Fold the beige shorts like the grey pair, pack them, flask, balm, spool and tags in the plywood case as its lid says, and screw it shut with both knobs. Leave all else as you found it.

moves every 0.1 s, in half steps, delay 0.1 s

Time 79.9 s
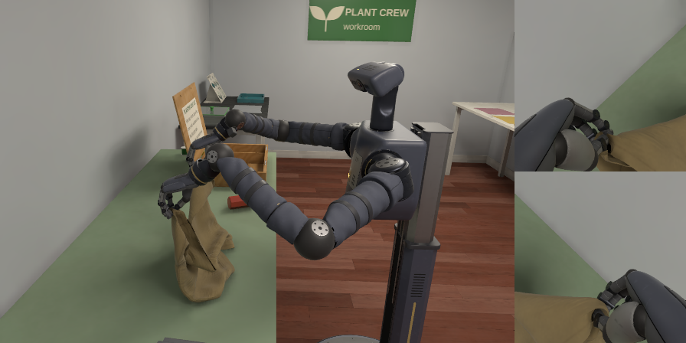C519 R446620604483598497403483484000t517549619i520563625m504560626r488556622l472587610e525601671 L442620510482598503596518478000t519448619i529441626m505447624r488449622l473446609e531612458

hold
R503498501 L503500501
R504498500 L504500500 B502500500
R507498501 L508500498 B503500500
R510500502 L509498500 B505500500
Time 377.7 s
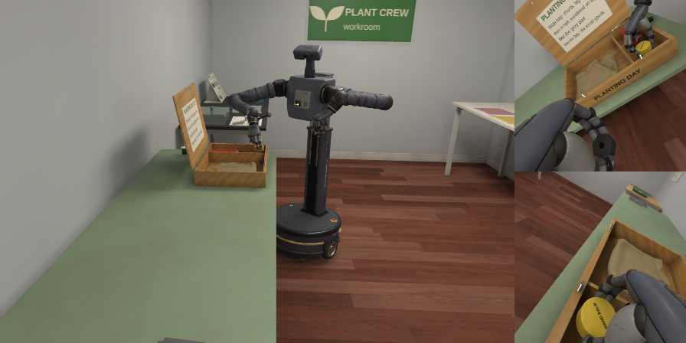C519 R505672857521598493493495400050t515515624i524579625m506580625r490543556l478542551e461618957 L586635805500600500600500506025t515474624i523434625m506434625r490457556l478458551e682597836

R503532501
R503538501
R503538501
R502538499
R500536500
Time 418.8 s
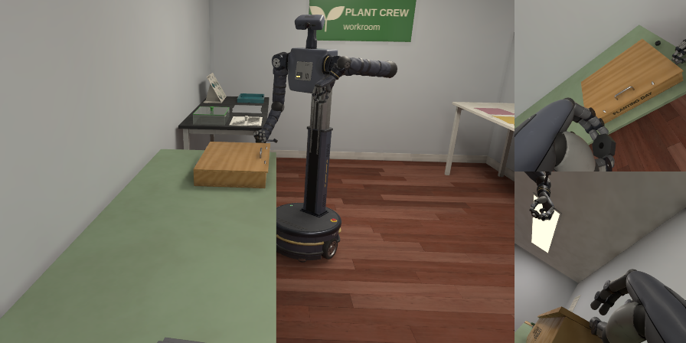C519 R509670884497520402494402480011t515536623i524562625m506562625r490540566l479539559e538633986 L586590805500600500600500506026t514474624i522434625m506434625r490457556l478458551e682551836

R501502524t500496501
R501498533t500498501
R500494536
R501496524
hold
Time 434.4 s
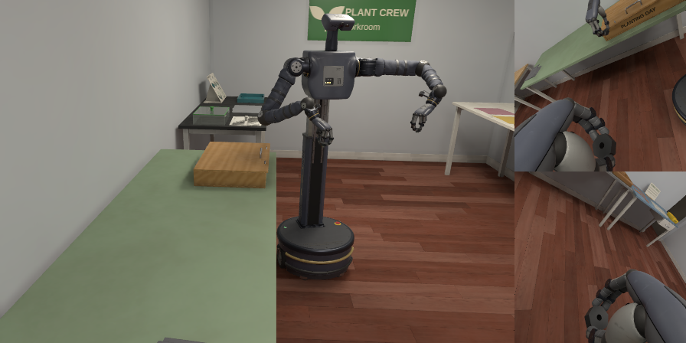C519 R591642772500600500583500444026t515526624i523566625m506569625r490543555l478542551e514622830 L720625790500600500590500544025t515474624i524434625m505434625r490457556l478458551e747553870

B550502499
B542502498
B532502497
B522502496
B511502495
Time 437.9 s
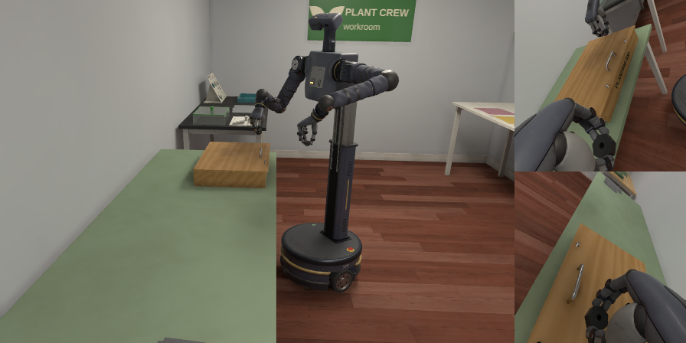C519 R503642842500600500469500405027t515525624i523566625m506568625r490543555l478542551e541622934 L555625723500600500566500425025t515474624i524434625m505434625r490457556l478458551e639553719

R501500497 L502500499500498500500 B502503470
Rt501519495 L502500499 B502503477
B502503484
L502500499 B502503491
R502498499
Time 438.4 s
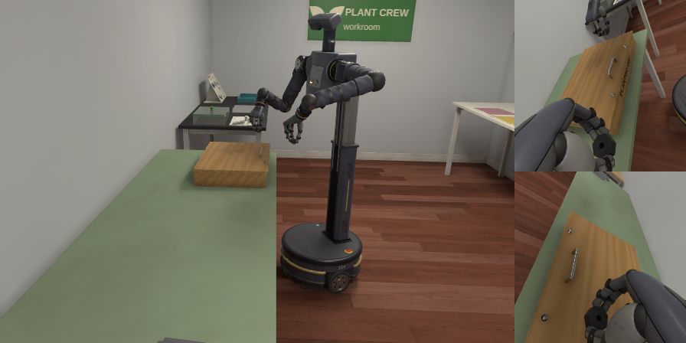C519 R502642852500600500460500408027t516525624i523565624m506568625r490543555l478542551e547622939 L543625728500600500560500420025t515474624i524434625m505434625r490457556l478458551e629553717

hold
hold
hold
R502500499500492500500 B500500500
R504502500500484500500
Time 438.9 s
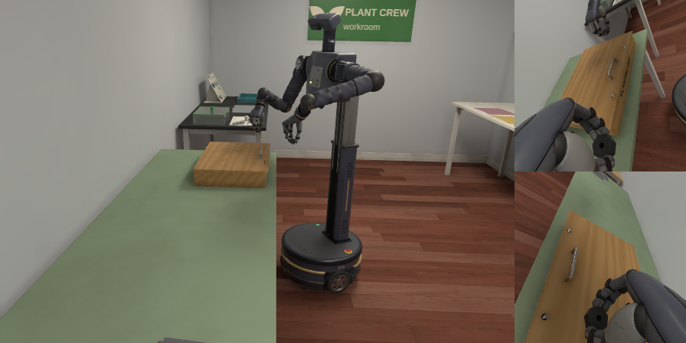C519 R502642852500600500460500408027t516525624i523565624m506568625r490543555l478542551e547622939 L543625728500600500560500420025t515474624i524434625m505434625r490457556l478458551e629553717

R504502500500474500500
R504502500500466500500
R504504498500462500500t500519495
R505504497500462500500
R507504496500462500500
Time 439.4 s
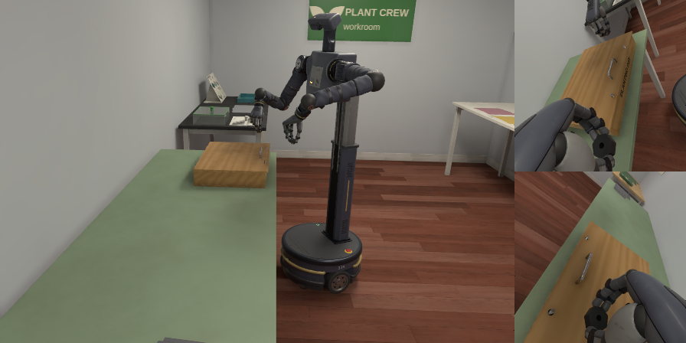C519 R504643851500600500488500401026t515525624i523565624m506568625r490543555l478542551e541618941 L543625728500600500560500420025t515474624i524434625m505434625r490457556l478458551e629553717

R508502498500464500500
R508502498500464500500
R506504499499462498500 Lt501480494i498509497
R505504497499462498500
R505504497500464500500
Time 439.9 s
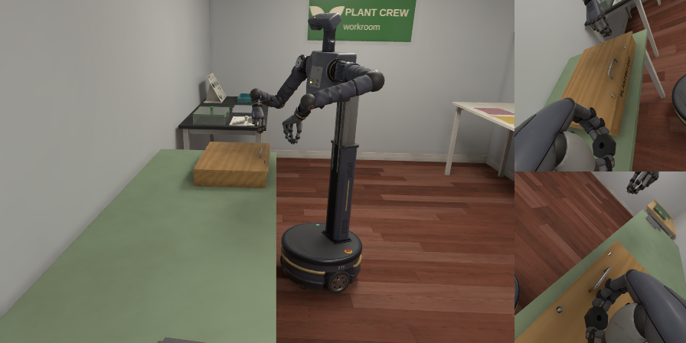C519 R506644851500600500523500403026t515525624i523565624m506568625r490543555l478542551e534615939 L543625728500600500560500420025t515475624i523435625m505434625r490457556l478458551e629553717

R507502496500464500500e480498479
R508502498500462500500
R508502498500462500500
R505504497500462500500
R505504497500464500500
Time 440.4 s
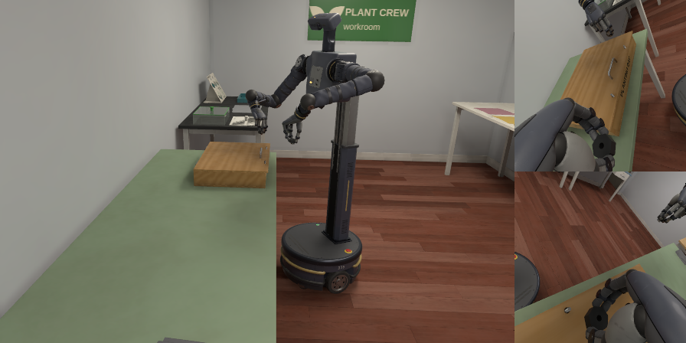C519 R507645850500600500555500416026t515525624i523565624m506568625r490543555l478542551e528614934 L543625728500600500560500420025t515475624i523435625m505434625r490457556l478458551e629553717

R505504497500464500500
R508504498502462499500
R508504498502462499500
R505502497500464500500
R505504497500464500500
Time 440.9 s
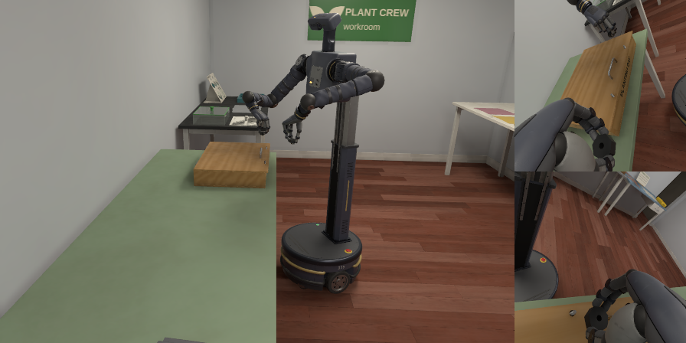C519 R509646849500600500580500440026t515525624i523565624m506568625r490543555l478542551e523613927 L543625728500600500560500420025t515475624i523435625m505434625r490457556l478458551e629553717

R508506498500462500500
R505506497500462500500e478488478
R505504497500462500500e467474483
R505504497500464500500e462466488
R504506500500464500500e466470486
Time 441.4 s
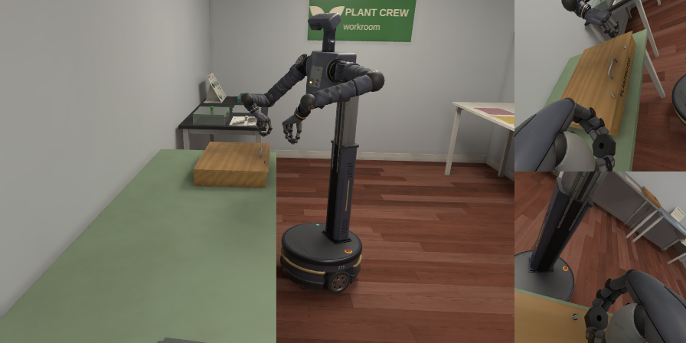C519 R511647848500600500596500472026t515525624i523565624m506568625r490543555l478542551e515608922 L543625728500600500560500420025t515475624i523435625m505434625r490457556l478458551e629553717

R506506499500464500500e469472482
R505506497500462500500e473474478
R505506497500462500500e470468477
R507506496500462500500e469464478
R506506499500464500500e474470475
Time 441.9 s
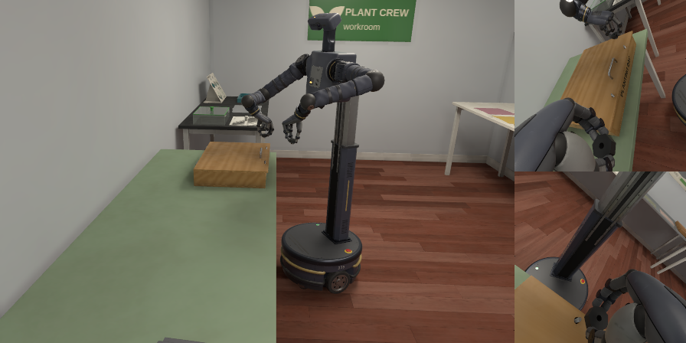C519 R512649848500600500600500506026t515525624i523565624m506568625r490543555l478542551e507599916 L543625728500600500560500420025t515475624i523435625m505434625r490457556l478458551e629553717

R506506499500464500500e476470474
R506506499500462500500e479472472
R505504497500462500500e480472470
R505504497500464500500e483474471
R505506497500464500500e482472469
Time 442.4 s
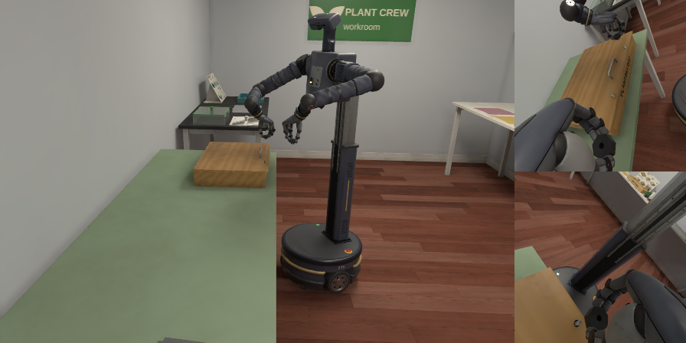C519 R514651847500600500592500540026t515525624i523565624m506568625r490543555l478542551e502592909 L543625728500600500560500420025t515475624i523435625m505434625r490457556l478458551e629553717

R506506499502462499500e484472468
R504504500500462500500e484468468 Lt500479494i499508498
R504504498500464500500
R504504498500472500500e493484477
R504504500500480500500e493484481
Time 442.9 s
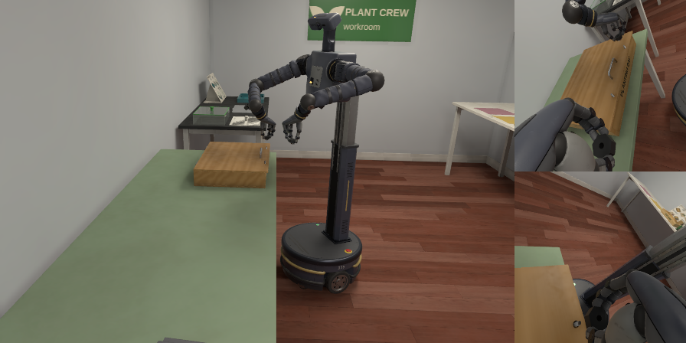C519 R515652847500600500573500568026t515525624i523565624m506568625r490543555l478542551e498586901 L543625728500600500560500420025t514474624i523434625m505434625r490457556l478458551e629553717

R502502499500488500500
Ri500494498m500489495
hold
R501500502
hold
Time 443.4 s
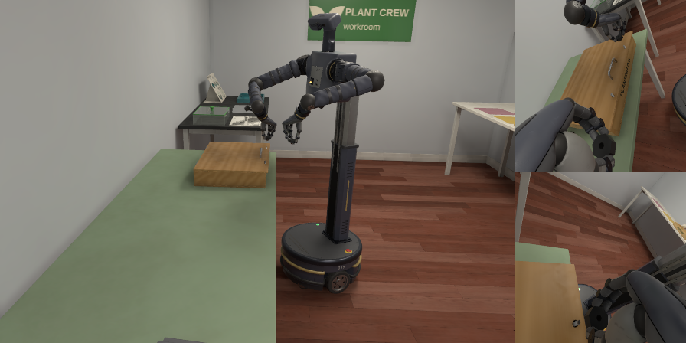C519 R515653847500600500568500574026t515525624i524565624m506568624r490543555l478542551e498584900 L543625728500600500560500420025t514474624i523434625m505434625r490457556l478458551e629553717

R501504502
R499508503
R497514504
R497518504
R500520504
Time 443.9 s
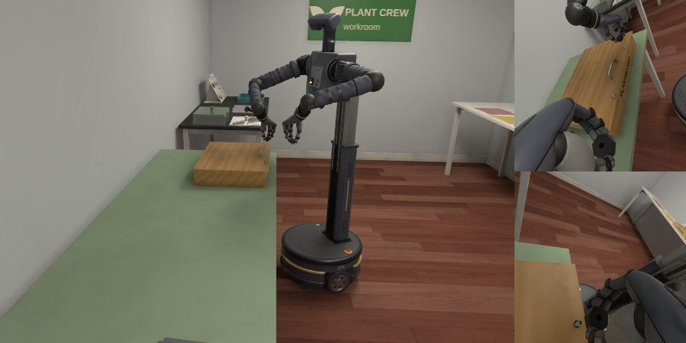C519 R515655847500600500568500573026t515525624i524565624m506568624r490543555l478542551e498585900 L543625728500600500560500420025t514474624i523434625m505434625r490457556l478458551e629553717

R500518504
R499518503
R499520503
R501516502
R500510500
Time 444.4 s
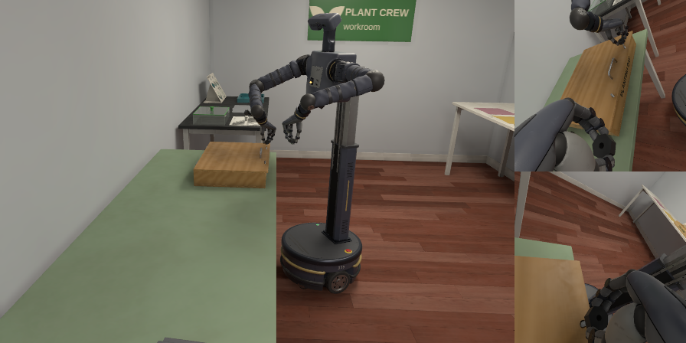C519 R515660848500600500568500573026t515525624i524565624m506568624r490543555l478542551e499588900 L543625728500600500560500420025t514474624i523434625m505434625r490457556l478458551e629553717

R500506500
hold
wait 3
R500500500t502519495
R497502499
R497504499
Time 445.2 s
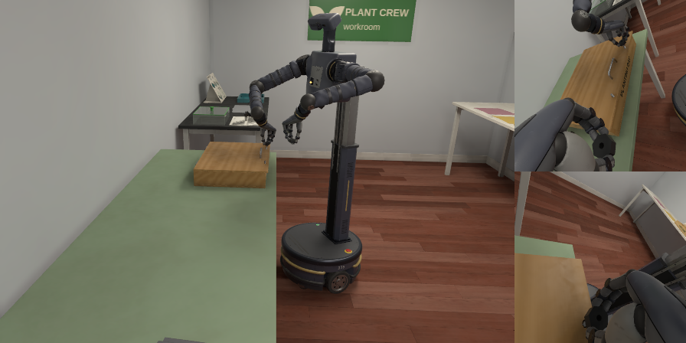C519 R515661848500600500568500573026t515525624i524565624m506568624r490543555l478542551e499588900 L543625728500600500560500420025t514474624i523434625m505434625r490457556l478458551e629553717

R500504500
R501504502
R500504500
R500504500
hold
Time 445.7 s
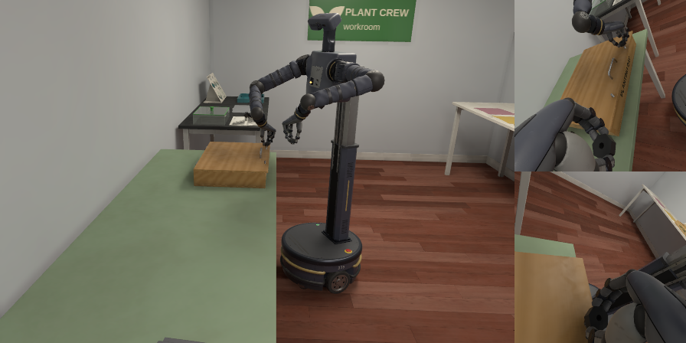C519 R514663848500600500568500573026t515525624i524565624m506568624r490543555l478542551e500589900 L543625728500600500560500420025t514474624i523434625m505434625r490457556l478458551e629553717

R500502500
hold
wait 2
R501500502
R501502502
R500504500
